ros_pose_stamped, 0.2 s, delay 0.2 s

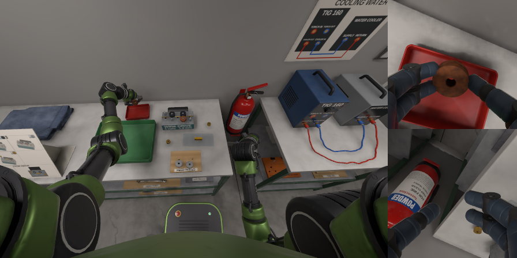R 461 -258 979, 45 -5 -89, -49 82 -29, 27, tips 0 -23 145, 12 22 147, -12 22 146. L 785 405 943, 41 11 -90, 34 -94 4, 30, tips 0 24 144, 12 -23 146, -12 -24 146. Base. Head 0 57. Camera 104 1 1661, 54 0 -84, 0 -100 0
right_pose: {position: {x: 0.4607, y: -0.2577, z: 0.9788}, orientation: {x: -0.285, y: 0.930, z: -0.091, w: 0.216}}
right_gripper: {position: 0.0275}
right_thumb: {thumb_x: 0.0000, thumb_y: -0.0227, thumb_z: 0.1453}
right_index: {index_x: 0.0115, index_y: 0.0219, index_z: 0.1466}
right_middle: {middle_x: -0.0115, middle_y: 0.0218, middle_z: 0.1464}
left_pose: {position: {x: 0.7854, y: 0.4048, z: 0.9429}, orientation: {x: -0.960, y: -0.173, z: -0.218, w: 0.016}}
left_gripper: {position: 0.0300}
left_thumb: {thumb_x: 0.0000, thumb_y: 0.0237, thumb_z: 0.1443}
left_index: {index_x: 0.0115, index_y: -0.0230, index_z: 0.1462}
left_middle: {middle_x: -0.0115, middle_y: -0.0236, middle_z: 0.1458}
base: {forward: 0.0000, left: 0.0000, turn_left: 0.000}
head: {pan: 0.001, tilt: 0.996}

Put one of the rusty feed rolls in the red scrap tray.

right_pose: {position: {x: 0.4608, y: -0.2570, z: 0.9786}, orientation: {x: -0.285, y: 0.930, z: -0.090, w: 0.216}}
right_gripper: {position: 0.0273}
right_thumb: {thumb_x: 0.0000, thumb_y: -0.0226, thumb_z: 0.1450}
right_index: {index_x: 0.0115, index_y: 0.0220, index_z: 0.1466}
right_middle: {middle_x: -0.0115, middle_y: 0.0219, middle_z: 0.1463}
left_pose: {position: {x: 0.7849, y: 0.4042, z: 0.9237}, orientation: {x: -0.969, y: -0.094, z: -0.225, w: 0.035}}
left_gripper: {position: 0.0148}
left_thumb: {thumb_x: 0.0000, thumb_y: 0.0047, thumb_z: 0.1373}
left_index: {index_x: 0.0115, index_y: -0.0050, index_z: 0.1402}
left_middle: {middle_x: -0.0115, middle_y: -0.0076, middle_z: 0.1408}
base: {forward: 0.0000, left: -0.0001, turn_left: 0.000}
head: {pan: -0.002, tilt: 0.994}
